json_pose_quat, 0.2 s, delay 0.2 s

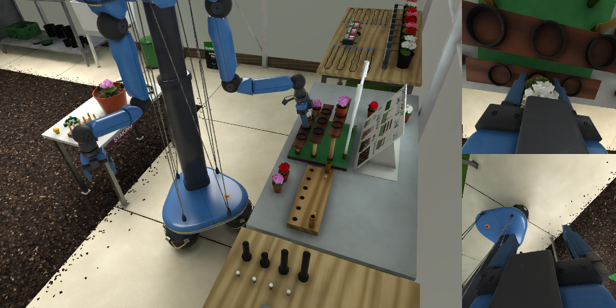R 266 -451 165, 0 0 -100, 0 -100 0, 94. L 278 571 122, 21 20 -96, 71 -71 1, 52. Base. Camera 1402 -206 1097, -72 22 -66, 36 93 -8
{"right": {"position": [0.266, -0.451, 0.165], "rotation": [0.000, 1.000, 0.000, 0.000], "gripper": 0.094}, "left": {"position": [0.278, 0.571, 0.122], "rotation": [0.052, -0.913, -0.380, -0.137], "gripper": 0.052}, "base": [0.000, 0.000, 0.000]}

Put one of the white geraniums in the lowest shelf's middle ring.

{"right": {"position": [0.266, -0.450, 0.165]}, "left": {"position": [0.277, 0.571, 0.112], "gripper": 0.048}}
